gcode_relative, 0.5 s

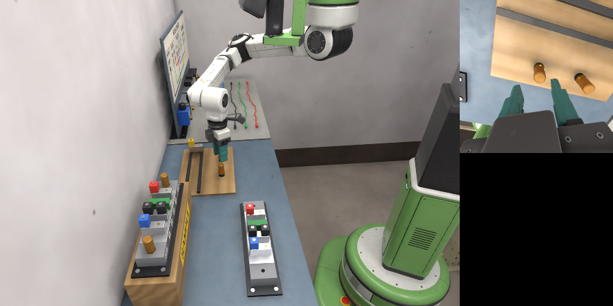R 635 187 973, 0 -1 -100, 79 -61 0, 43. Base. Camera 213 954 1576, 37 -74 -56, -91 -41 -5

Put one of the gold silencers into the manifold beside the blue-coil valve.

G91 G1 X2.6 Y-1.9 Z-16.7
